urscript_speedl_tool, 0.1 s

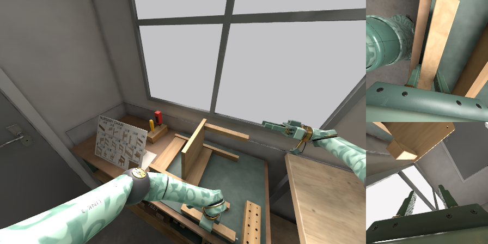R 393 350 456, -89 -1 45, -41 -40 -82, 57. L 108 701 180, -1 100 -2, 46 2 89, 32. Base. Head 3 36. Camera 733, 0 59 80, 100 0 0

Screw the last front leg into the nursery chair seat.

speedl(in_tool([0.078, 0.080, 0.007, -0.21, -0.01, -0.81]), a=5) # right
rq_move(125) # right
speedl(in_tool([-0.001, -0.013, -0.147, 0.00, 0.00, 0.00]), a=5) # left
rq_move(255) # left
set_base([0.000, 0.000, 0.00])
set_head([0.00, 0.00])
